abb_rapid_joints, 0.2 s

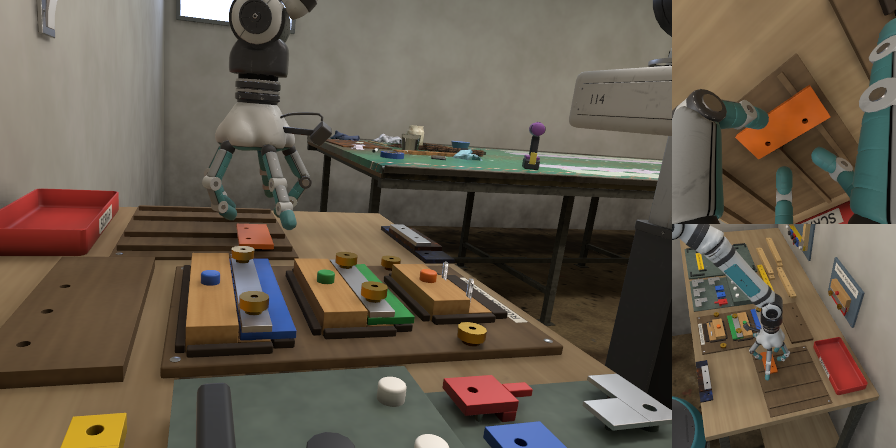R joints 15 48 93 0 39 -15, 615 -147 42, 0 0 -100, 100 -1 0, 59, tips 0 -37 139, 112 -36 130, 22 30 139, -22 30 139, -109 -35 133. Torso joints 782. Base. Camera 672 543 195, -24 -94 -23, -97 23 8
MoveAbsJ [15.0,48.3,92.9,0.4,38.8,-14.7], vmax, fine, tool0;
g_MoveTo 58.8;
Set_thumb [0.0,-37.2,139.2];
Set_index [111.7,-36.1,130.3];
Set_middle [22.4,30.2,139.2];
Set_ring [-21.8,30.5,139.3];
Set_little [-108.8,-34.9,133.0];
Set_torso [782.4];
Set_base [0.0,0.0,0.0];

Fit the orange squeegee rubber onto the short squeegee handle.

MoveAbsJ [15.0,50.3,92.3,0.4,37.3,-14.8], vmax, fine, tool0;
Set_thumb [0.0,-37.2,139.3];
Set_index [113.1,-36.3,128.8];
Set_middle [22.4,30.1,139.3];
Set_ring [-21.8,30.6,139.4];
Set_little [-112.5,-36.1,129.2];
Set_base [-0.1,0.1,0.0];
